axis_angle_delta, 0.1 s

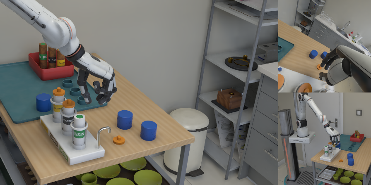R 544 -315 177, -1 2 -100, 90 -44 -1, 19, tips 22 46 176, 34 87 178, 8 87 177, -14 58 92, -31 56 82. Base. Camera -385 -1318 915, 67 58 -46, 68 -73 8

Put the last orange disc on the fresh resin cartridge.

position: 2.3 -2.1 -3.9; rotation: -0.19 -0.17 -0.97 3.4; gripper: 1.9; thumb: -0.1 -0.1 0.0; index: 0.0 0.0 0.0; ring: 0.0 -0.1 0.2; little: 0.1 0.0 0.1
base: 0.0 0.0 0.0
